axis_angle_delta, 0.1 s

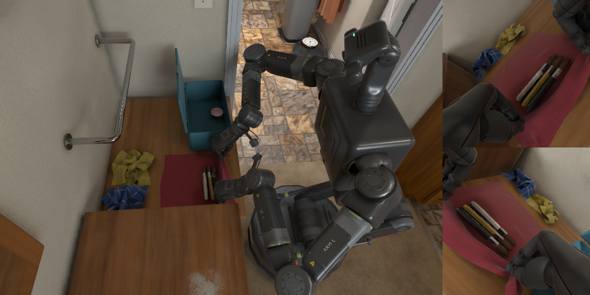R 430 -110 50, 0 0 -100, 97 23 0, 0, tips 13 48 123, 23 47 125, 2 50 126, -13 47 121, -28 49 109. L 429 76 51, 0 0 -100, -97 25 0, 0, tips 14 -43 125, 20 -50 126, 4 -49 125, -12 -49 122, -28 -51 109. Base. Camera 502 571 1021, -6 -60 -80, -100 5 3

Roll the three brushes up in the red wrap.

right position: 0.4 0.0 0.5; thumb: 0.5 2.3 -1.1; index: -0.4 -1.3 -0.6; middle: 0.2 -1.0 -0.5; ring: 0.0 0.0 0.0
left position: 0.4 0.0 0.4; thumb: 0.1 -0.3 -0.1; index: 0.1 0.1 -0.1; middle: -0.1 -0.1 0.0; ring: 0.0 -0.2 0.0; little: 0.0 -0.2 0.0
base: 0.0 0.0 0.0
